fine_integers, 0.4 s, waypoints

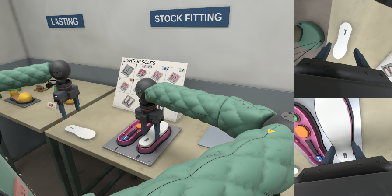R 628 196 52, 0 0 -100, 31 -95 0, 52. L 417 538 114, 0 0 -100, 92 38 0, 71. Base. Camera 191 -419 574, 52 74 -42, 79 -60 -8
62823,19585,5199,30980,4980,35,5236,41696,53802,11380,-17436,-26128,9,7119,0,0,0

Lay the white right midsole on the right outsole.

62801,19590,4414,31040,4782,-26,4892,41710,53752,11399,-17391,-26168,-2,7119,-3,0,-4
